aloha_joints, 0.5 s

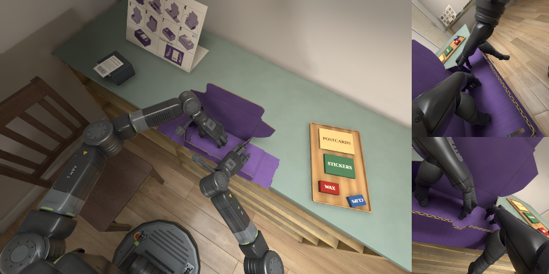R joints 67 19 -63 101 14 -91 76, 596 -38 802, 24 10 -97, 95 -23 21, 96, tips 15 -37 107, 21 131 107, 4 131 108, -13 108 121, -31 125 83. L joints 92 21 -79 56 109 -70 -56, 629 67 817, 1 0 -100, -8 100 0, 74, tips 13 -6 125, 21 -92 126, 4 -97 125, -12 -94 122, -28 -95 107. Torso joints 172. Base. Camera 319 -62 1602, 37 18 -91, 54 -84 5
[1.612, 0.373, -1.375, 0.979, 1.902, -1.221, -0.985, 0.77, 0.013, -0.006, 0.125, 0.021, -0.092, 0.126, 0.004, -0.097, 0.125, -0.012, -0.094, 0.122, -0.028, -0.095, 0.107, 1.178, 0.330, -1.093, 1.767, 0.239, -1.585, 1.335, 1.00, 0.015, -0.037, 0.107, 0.021, 0.131, 0.107, 0.004, 0.131, 0.108, -0.013, 0.108, 0.121, -0.031, 0.125, 0.083, 0.172, 0.000, 0.000, 0.000]

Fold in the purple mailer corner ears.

[1.595, 0.376, -1.379, 0.973, 1.900, -1.218, -0.995, 0.81, 0.015, -0.002, 0.125, 0.021, -0.092, 0.126, 0.004, -0.098, 0.125, -0.012, -0.094, 0.122, -0.028, -0.095, 0.107, 1.187, 0.317, -1.075, 1.737, 0.311, -1.608, 1.299, 1.00, 0.015, -0.037, 0.107, 0.018, 0.128, 0.109, 0.010, 0.127, 0.111, -0.013, 0.095, 0.126, -0.031, 0.126, 0.083, 0.170, 0.000, 0.000, 0.000]
